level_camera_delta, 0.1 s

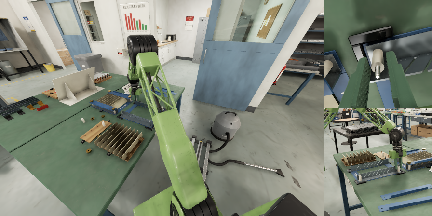R -252 599 913, -1 100 0, 91 1 -42, 25. Base. Camera 628, 0 60 80, 100 0 0

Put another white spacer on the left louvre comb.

R500496500 B500500500
